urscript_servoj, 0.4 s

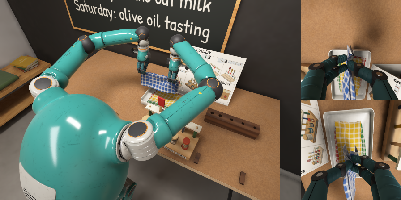R joints 110 53 -67 83 95 -98 -127, 565 -135 191, 3 0 -100, -100 -4 -3, 0, tips 0 -5 141, 12 8 144, -12 6 146. L joints 114 42 -68 77 -86 98 63, 561 57 191, 3 0 -100, 100 3 3, 0, tips 0 1 141, 12 -15 146, -12 -14 146. Torso joints 420. Base. Camera -181 -415 828, 61 35 -71, 50 -87 0
servoj([1.9241, 0.9199, -1.1656, 1.4472, 1.6553, -1.7184, -2.2120]) # right
rq_move(255) # right
set_thumb([0.000, -0.005, 0.141]) # right
set_index([0.012, 0.008, 0.144]) # right
set_middle([-0.012, 0.006, 0.146]) # right
servoj([1.9874, 0.7300, -1.1933, 1.3499, -1.4972, 1.7153, 1.0959]) # left
rq_move(255) # left
set_thumb([0.000, 0.001, 0.141]) # left
set_index([0.012, -0.015, 0.146]) # left
set_middle([-0.012, -0.014, 0.146]) # left
set_torso([0.420])
set_base([0.000, 0.000, 0.0000])

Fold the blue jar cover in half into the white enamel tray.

servoj([1.9246, 0.9195, -1.1657, 1.4475, 1.6552, -1.7188, -2.2110]) # right
set_thumb([0.000, 0.013, 0.131]) # right
set_index([0.012, -0.007, 0.137]) # right
set_middle([-0.012, -0.015, 0.134]) # right
servoj([1.9871, 0.7312, -1.1930, 1.3515, -1.4971, 1.7151, 1.0964]) # left
set_thumb([0.000, -0.016, 0.130]) # left
set_index([0.012, 0.004, 0.137]) # left
set_middle([-0.012, 0.006, 0.137]) # left
set_base([0.007, -0.045, -0.0016])
